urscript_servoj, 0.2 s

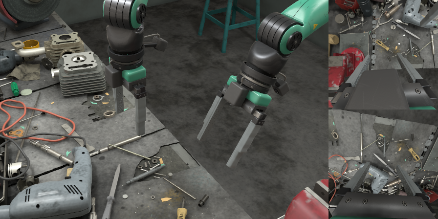R joints -34 42 13 0 -55 34, 335 23 191, 0 0 -100, 0 100 0, 80. L joints 0 -24 97 0 -44 0, 237 199 192, 48 0 -88, 0 -100 0, 80. Torso joints 601. Base. Camera 652 625 721, -45 -66 -60, -83 55 1
servoj([-0.5870, 0.7406, 0.2195, -0.0019, -0.9612, 0.5879]) # right
rq_move(0) # right
servoj([0.0012, -0.4227, 1.6946, 0.0026, -0.7715, -0.0028]) # left
rq_move(0) # left
set_torso([0.601])
set_base([0.000, 0.000, 0.0000])

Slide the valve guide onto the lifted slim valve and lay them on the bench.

servoj([-0.5867, 0.7322, 0.2396, 0.0003, -0.9710, 0.5864]) # right
servoj([0.0037, -0.4217, 1.6947, 0.0025, -0.7725, -0.0053]) # left
set_base([0.022, -0.019, 0.0750])
